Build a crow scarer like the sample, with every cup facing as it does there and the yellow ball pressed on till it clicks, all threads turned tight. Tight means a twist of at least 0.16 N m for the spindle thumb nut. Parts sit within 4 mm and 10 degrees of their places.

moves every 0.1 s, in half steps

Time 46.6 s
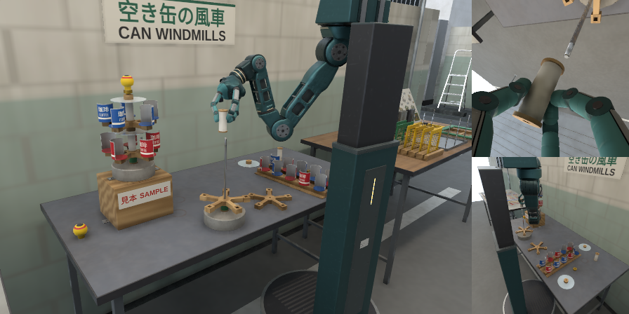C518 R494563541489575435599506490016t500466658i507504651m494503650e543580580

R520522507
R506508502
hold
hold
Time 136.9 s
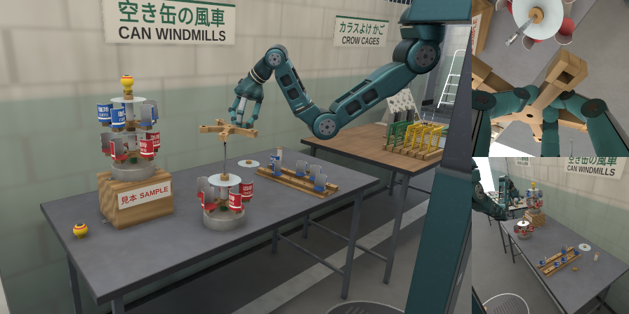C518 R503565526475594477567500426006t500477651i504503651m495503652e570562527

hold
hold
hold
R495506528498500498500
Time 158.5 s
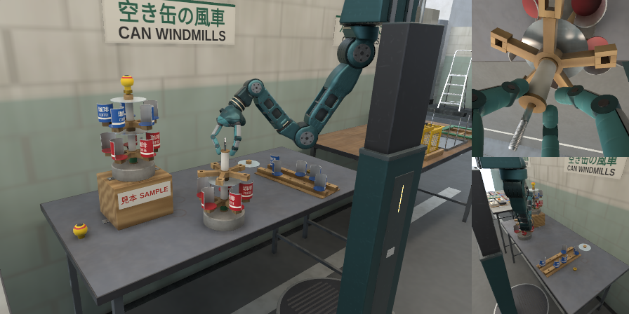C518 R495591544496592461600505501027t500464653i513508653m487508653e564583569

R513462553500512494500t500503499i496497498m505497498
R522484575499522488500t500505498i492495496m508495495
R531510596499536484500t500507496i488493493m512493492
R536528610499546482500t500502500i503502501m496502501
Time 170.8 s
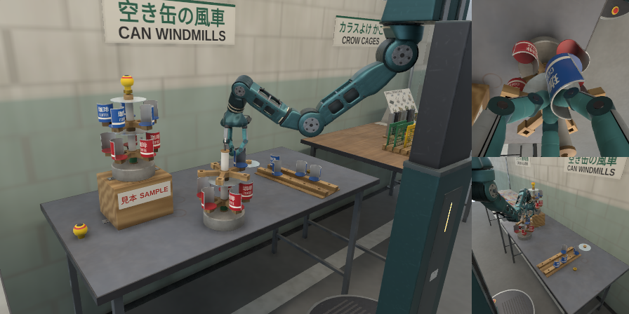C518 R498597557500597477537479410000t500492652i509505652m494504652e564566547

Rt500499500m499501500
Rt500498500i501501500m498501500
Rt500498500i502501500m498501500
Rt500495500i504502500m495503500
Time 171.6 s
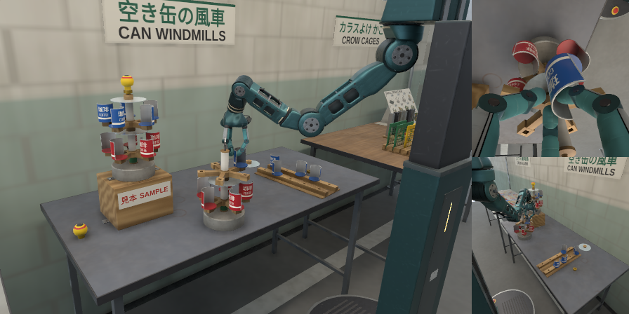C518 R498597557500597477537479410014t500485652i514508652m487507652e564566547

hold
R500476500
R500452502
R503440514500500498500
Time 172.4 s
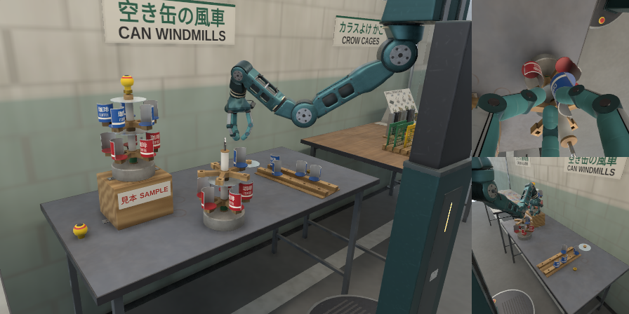C518 R505587573508597477527475407014t500485652i514508652m487508652e560559555

R554540619499530480500
R558550615499536482500
R560554611501540486500
R562556607503544490500
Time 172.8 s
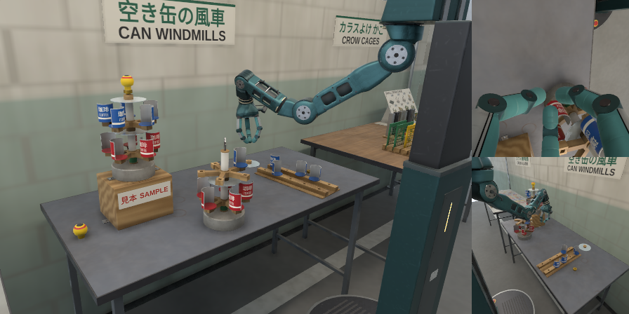C518 R517597598513595473498473404014t500485652i514508652m487508652e565560568

R562558607504546494500
R562560607506548498500
R566560605508548500500
R566560603510550501500
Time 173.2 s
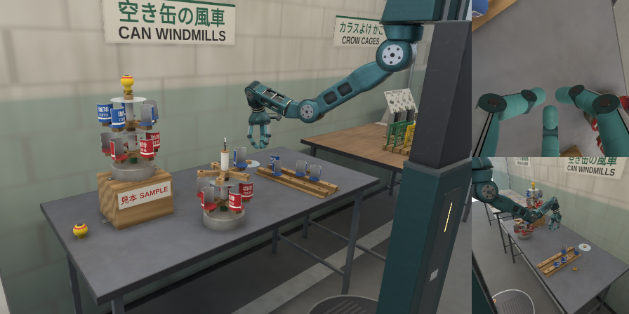C518 R531610620505596473464477410014t500485652i514508652m487508652e572561579

R568560603512550505500
R567560601515552509500
R569560598517552513500
R571558596519556517500
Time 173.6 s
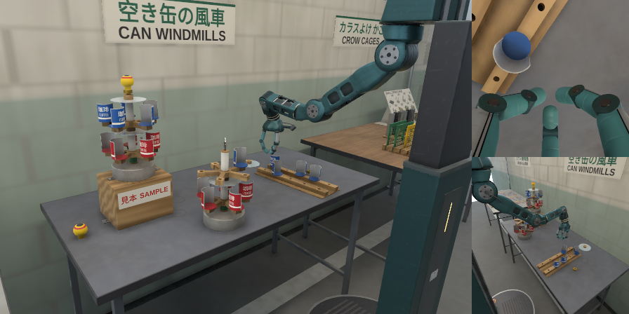C518 R545623642489598484434481428014t500485652i514508652m487508652e582562588

R569556588519556521500
R550546565515542519500
R530532536511526513500
R513516515506514506500
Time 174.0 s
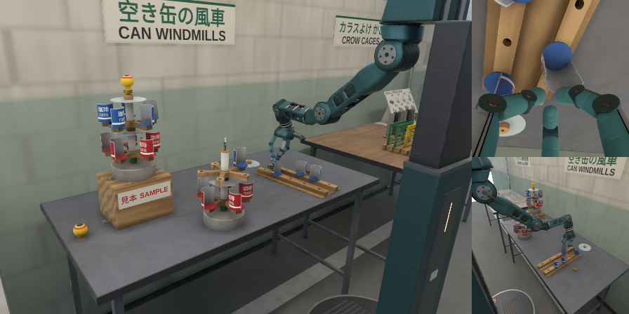C518 R554632654474597498419478446014t500485652i514508652m487508652e591566591

hold
hold
hold
R500520498498498500500
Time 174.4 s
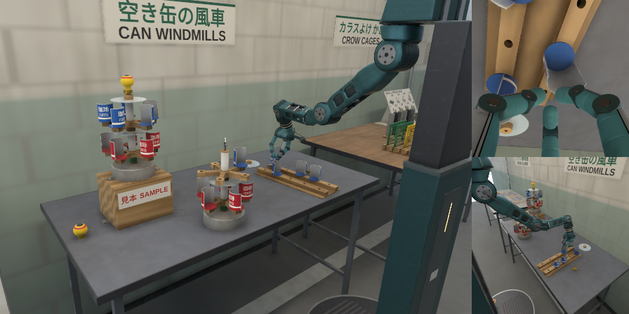C518 R554632654474597499418478447014t500485652i514508652m487508652e591566591

R500538498
R500542500500498500500
R500534500
R500520500
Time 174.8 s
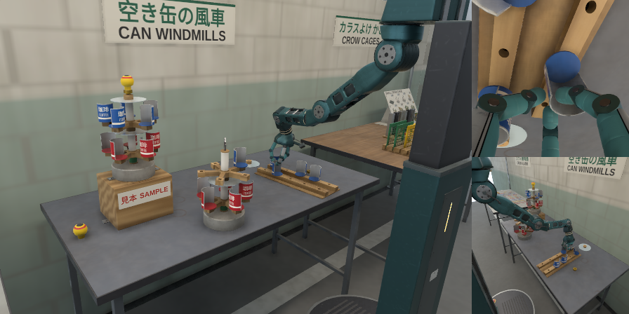C518 R554641654474597498419477446014t500485652i514508652m487508652e590564593

hold
hold
hold
Rt500502500i498499500m502499500
Rt500504500i496498500m504498500
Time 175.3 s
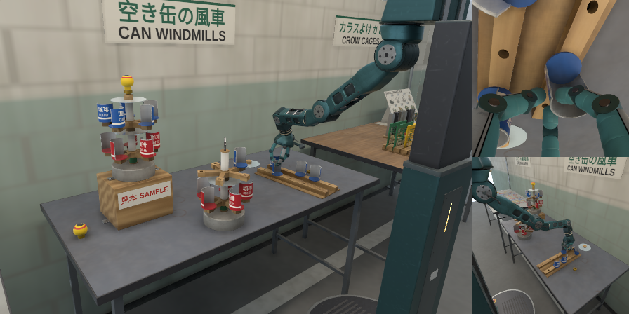C518 R554641654474597498419478446013t500486652i513508652m487507652e590564593

hold
Rt500504500i496498500m504498500
Rt500504500i496498500m504498500
Rt500504500i496498500m504498500
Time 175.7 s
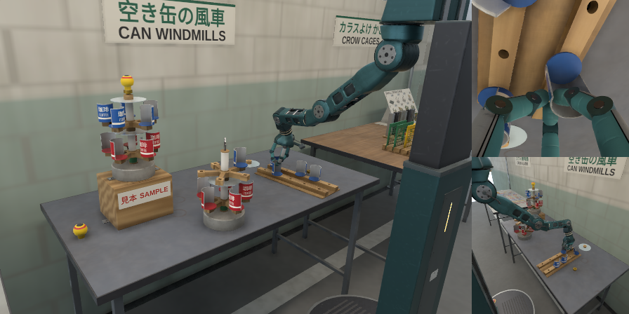C518 R554641654474597498419478446004t500490652i510506653m491505653e590564593

Rt500499500i500500499m502499500
Rt500503498i494497496m505497497
Rt500507496i489494493m510494493
Rt500510495i486492492m513492491
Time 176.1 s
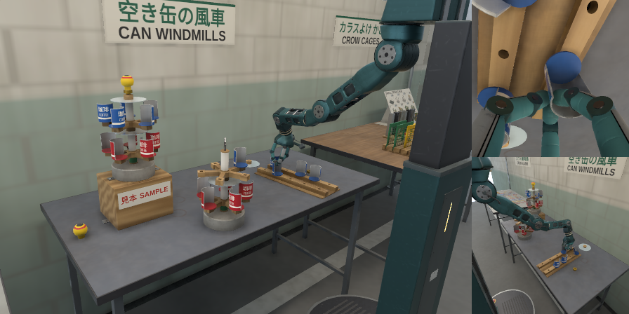C518 R554641654474597498419478446001t500492651i509505652m493504652e590564593

Ri486492492m512493492
hold
hold
R500480500
R498458498
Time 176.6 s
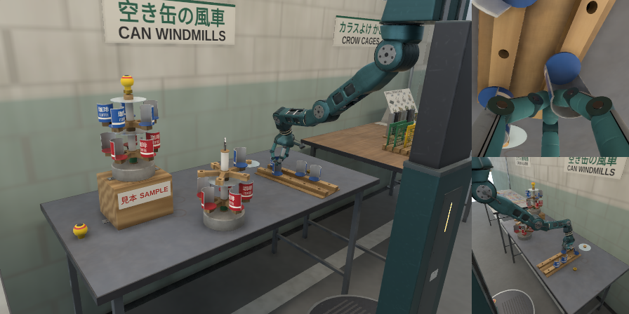C518 R554639654475597498419478446000t500492651i508505652m493504651e591564592

R487444489498492498500
R473438473494484496500
R449436453490472493500
R428438432487462491500
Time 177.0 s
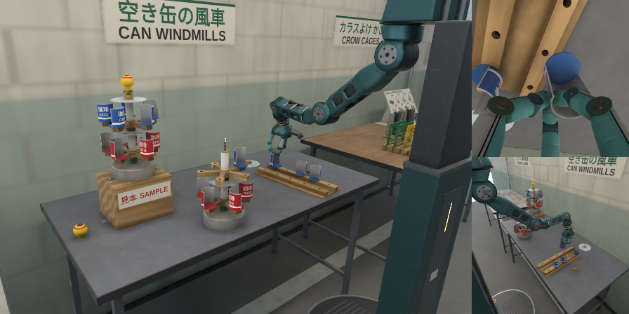C518 R548627649478597492425478438000t500492651i508505652m493504651e588565590

R418444420485456491500
R415448416487454491500
R415452414490452493500
R417456412490452495500
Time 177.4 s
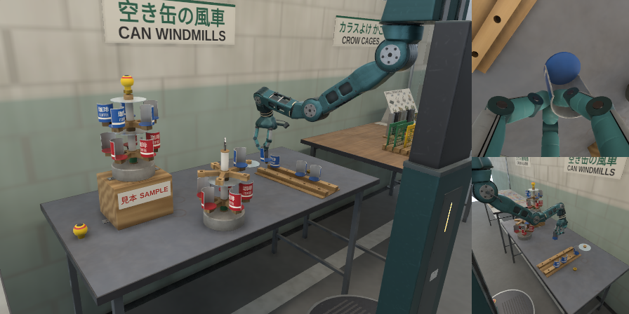C518 R531616631489597479447476418000t500493651i508505652m493504651e577561585

R419458410490452497500
R419460408494452496500
R419460408496452498500
R419460406498454500500
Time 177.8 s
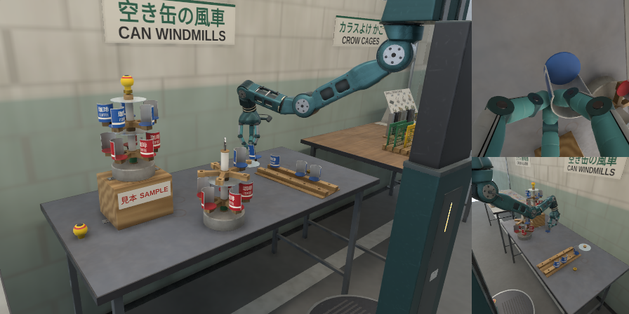C518 R514607611501596472478473406000t500493651i508505652m493504651e565555577

R421460406498456502500
R423460404500458504500i486493491m511494493
R425460404502460506500
R425462402503462510500
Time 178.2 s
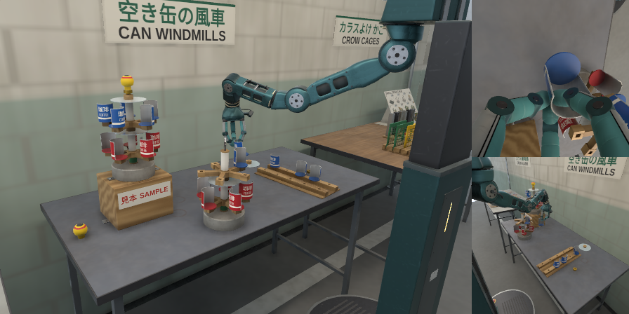C518 R498598591508596474509474404000t500493651i508505652m493504651e556548566

R425462402503468512500
R427462404503474514500
R433464409501486518500
R440468417497496520500
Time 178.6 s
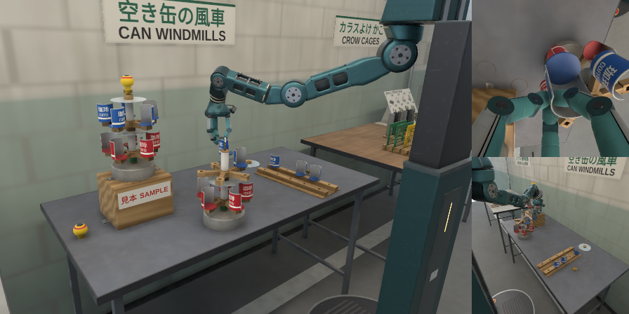C518 R482591570503597477529477407000t500493651i508505652m493504651e550542555

R457478440495502516500
R474490463495504510500
R487498485496504506500i486493491m511495493
Ri486493492m511495494
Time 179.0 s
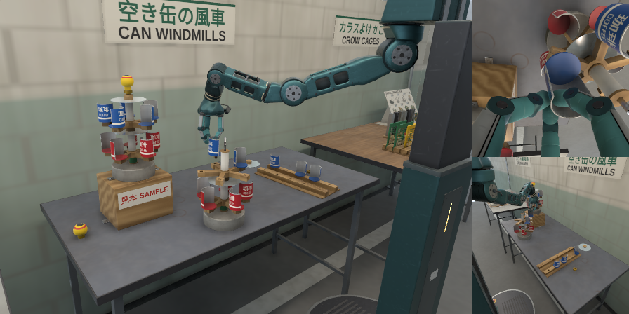C518 R475588561494597475530477407000t500493651i508505652m493504651e548540550

Ri486493492m511495494
Ri486493492m511495494
R500502500i485493491m511495493
R498512500500500496500i485493491m511495493
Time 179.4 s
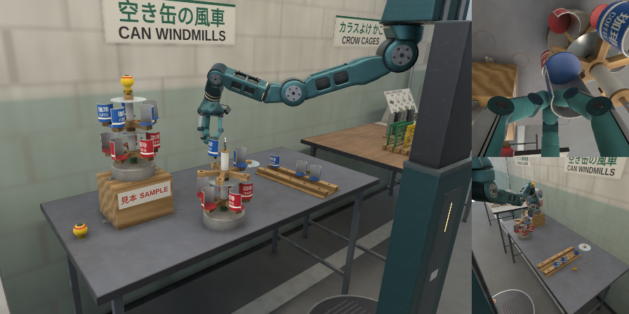C518 R475588561494597474529477407000t500493651i508505652m493504652e548540551

R498520500500498494500i485493491m511495493
R500526500500498494500i485493491m511495493
R500530500i485493491m511495494
R500530500i485493491m511495494
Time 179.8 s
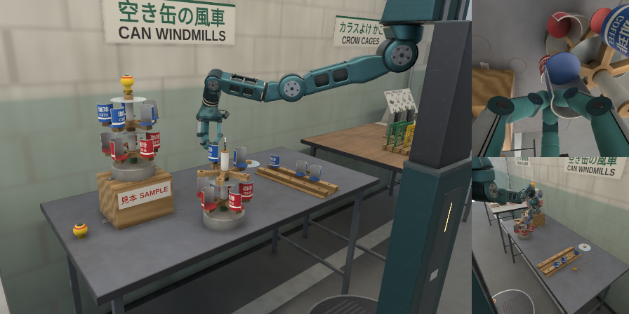C518 R475594561498597474530476408000t500493651i508505652m493504651e547536551

R500528500i485493491m511495494
R500520500i485493491m511495493
Ri485493491m511495493
Ri485493491m511496493
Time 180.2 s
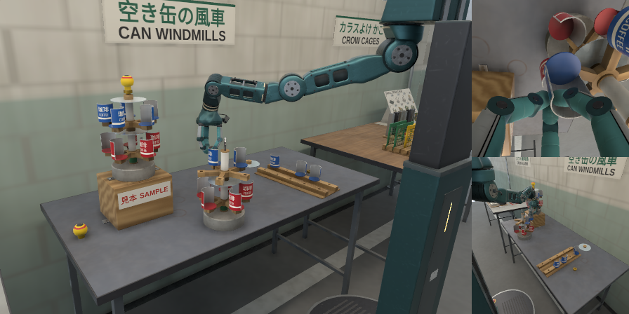C518 R475597561498597474529476408000t500493651i508505652m493504651e547536551

Ri485493491m511496494
Rt500506497i489495494m508497496
Rt500502499i496498498m503499499
Rt500499500i501500500m499500500
Rt500499500i501501500
Rt500498500i501501500m498501500
Rt500497500i502501500m498501500
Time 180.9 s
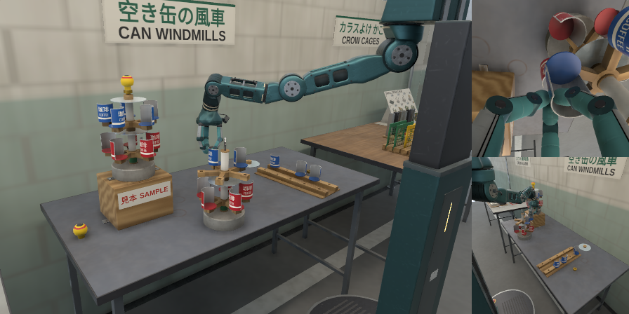C518 R475597561498597474529476407004t500491651i510506652m492505652e547536551

Rt500496500i503502500m497502500
hold
Rt500497500m497502500
Rt500498501
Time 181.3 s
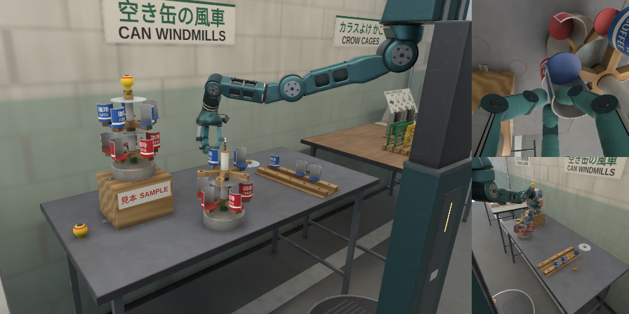C518 R475597561498597474529476407011t500486651i513508652m489507652e547536551

Rt500498501m497501501
hold
Rt500499500
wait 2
R502476500
R502452502
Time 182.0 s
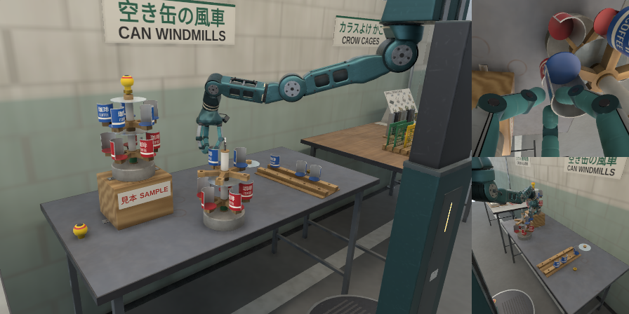C518 R475596561498597474529476407014t500485652i513508652m487508653e547537551

R511442511498502496500
R523446525496506492500
R553466553493514482500
R578490578491522472500
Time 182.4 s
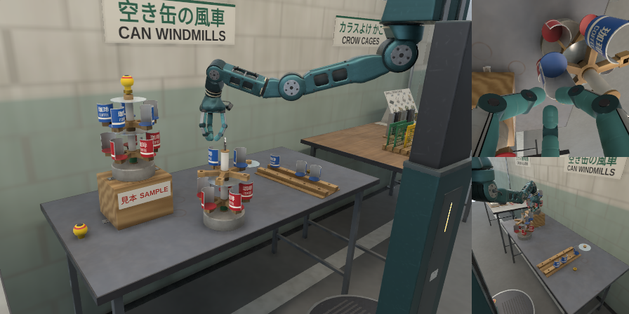C518 R480585566502596472523472407014t500485652i513508652m487508653e547536555

R593512593490526468500
R595526593490528470500
R597538591493532472500
R597542587497534474500
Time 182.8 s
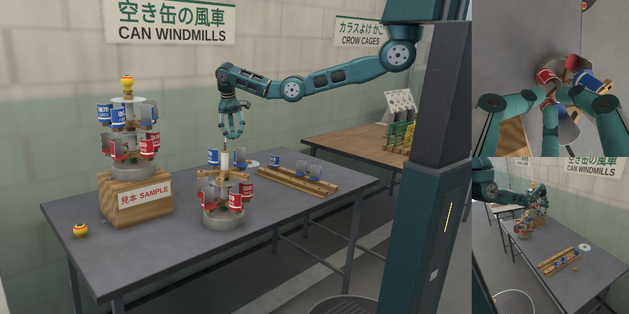C518 R501590586515592463496463407014t500485652i513508652m487508653e552540567

R597544585499534476500
R597546585499536478500
R597548583503538480500
R597550583507540482500
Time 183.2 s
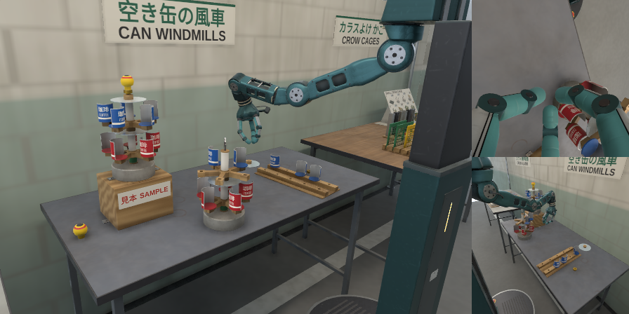C518 R521599604519589458466466412014t500484652i513508652m487508653e561546579

R598550581509542483500
R598550581511544485500
R598550579515546487500
R598550577519550489500
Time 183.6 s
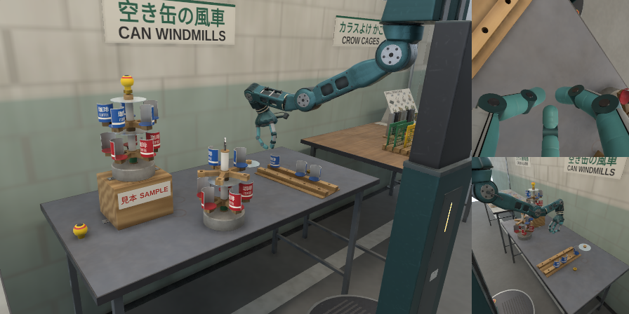C518 R542610621515590460436478426014t500484652i513508652m487508653e572553588

R600550577524552491500
R602550575526552491500
R602548573530554492500
R602548571534556496500
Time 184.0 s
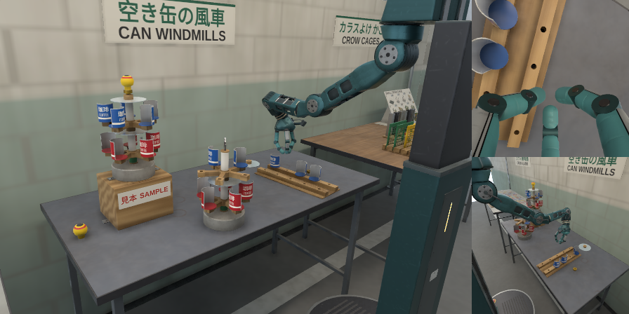C518 R563621637507596473411493454014t500484652i513508652m487508653e584559593

R602546569536556498500
R597544563536554500500
R575536546530540500500
R547530526520524501500
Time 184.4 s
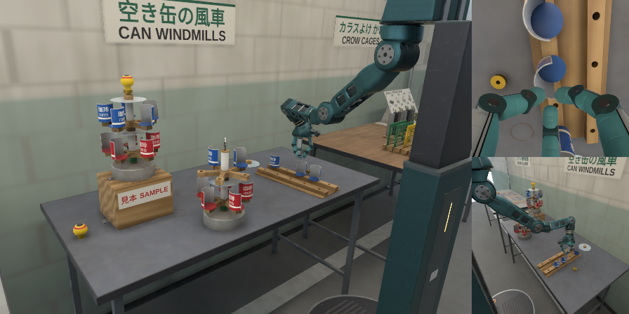C518 R583630651501600495401500489014t500484652i513508652m487508653e597567594

R519516511510510501500
R504506504
hold
hold
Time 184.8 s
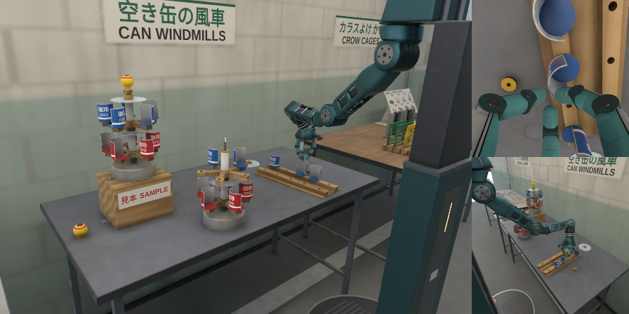C518 R585632652500600500400500494014t500484652i513508652m487508653e598568593

R500518500
R500536500
R500540500
R500532502
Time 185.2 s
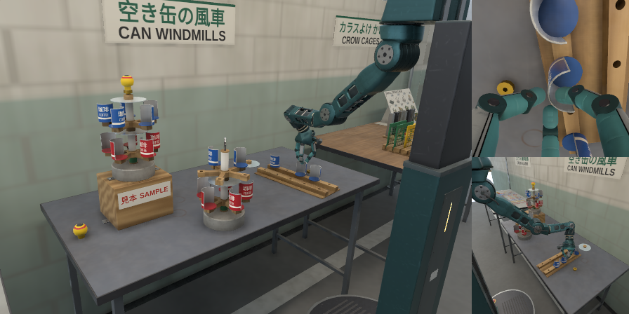C518 R585638652500600500400500494014t500484652i513508652m487508653e598567594

R500518502500502500500
R500506500
hold
hold
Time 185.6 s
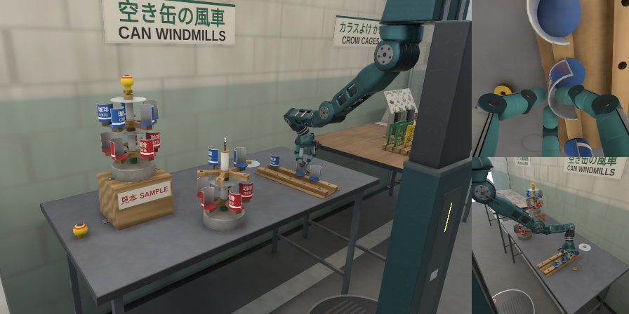C518 R585641653500600500400500495014t500484652i513508652m487508653e597566595

Rt500504500i496498500m505497500
hold
Rt500504500i496497500
Rt500504500i495497500m505497499
